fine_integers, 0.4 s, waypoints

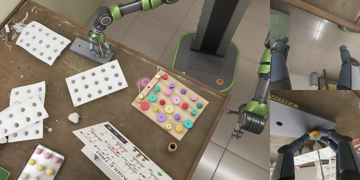R 422 -595 42, 35 24 -91, -34 93 11, 27, tips 0 -23 146, 12 22 147, -12 21 147. L 627 163 94, 0 0 -100, -100 0 0, 126, tips 0 75 145, 12 -74 147, -12 -74 147. Camera 1074 -136 1357, -35 -16 -92, -28 96 -6
42177,-59469,4187,-4370,26992,2558,2730,0,-2296,14556,1152,2239,14730,-1152,2051,14651,62699,16269,9394,-22241,22183,36,12610,0,7519,14543,1152,-7409,14653,-1151,-7409,14652

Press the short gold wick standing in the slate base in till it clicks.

42231,-59540,5070,-4055,27125,3503,2713,0,-2273,14556,1152,2251,14631,-1151,2126,14668,62766,16315,9337,-22270,22160,22,12610,0,7520,14542,1152,-7410,14652,-1151,-7410,14652
